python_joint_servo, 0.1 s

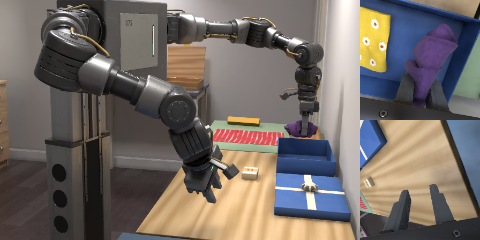R joints 80 55 -104 93 -43 24 -48, 513 -276 120, 0 64 -77, 0 -77 -64, 30. L joints 89 53 -108 75 -72 4 129, 539 494 118, -1 0 -100, -28 96 0, 16. Torso joints 783. Base. Camera 957 -1305 523, -45 87 -20, 89 47 1
right.servo_j([1.395, 0.954, -1.812, 1.622, -0.746, 0.423, -0.844])
right.gripper.move(0.030)
left.servo_j([1.554, 0.921, -1.887, 1.315, -1.256, 0.076, 2.259])
left.gripper.move(0.016)
torso.move(0.783)
base.move(0.000, 0.000, 0.000)

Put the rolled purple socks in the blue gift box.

right.servo_j([1.397, 0.954, -1.811, 1.622, -0.748, 0.424, -0.842])
left.servo_j([1.494, 0.895, -1.927, 1.271, -1.161, 0.075, 2.253])
left.gripper.move(0.009)
torso.move(0.781)
